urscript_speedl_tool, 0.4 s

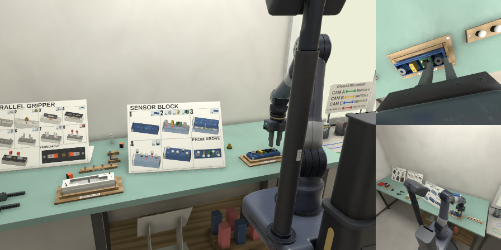R 404 516 1137, 0 100 -1, 96 0 29, 28. Base. Camera 586, 0 35 94, 100 1 0

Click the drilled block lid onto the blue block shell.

speedl(in_tool([-0.001, -0.001, -0.099, 0.00, 0.00, 0.00]), a=5)
rq_move(190)
set_base([0.000, 0.000, 0.000])
